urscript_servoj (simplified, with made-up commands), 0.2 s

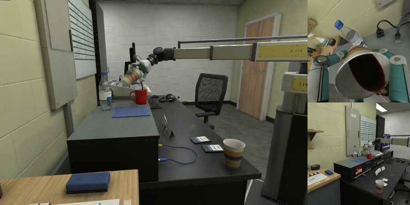R joints 72 190 195 50 -60 93, 500 -849 178, 79 -27 -55, -60 -15 -78, 67, tips 0 -38 147, 39 23 146, -34 20 147. Torso joints 774. Camera 1225 -90 270, -76 -61 -23, -63 78 -1
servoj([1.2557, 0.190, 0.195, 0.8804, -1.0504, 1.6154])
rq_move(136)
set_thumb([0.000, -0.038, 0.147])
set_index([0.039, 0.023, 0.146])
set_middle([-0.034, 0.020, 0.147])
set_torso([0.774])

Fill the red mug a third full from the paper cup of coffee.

servoj([1.2591, 0.189, 0.194, 0.9062, -1.0469, 1.6043])
rq_move(162)
set_thumb([0.000, -0.030, 0.145])
set_index([0.032, 0.019, 0.145])
set_middle([-0.024, 0.013, 0.145])
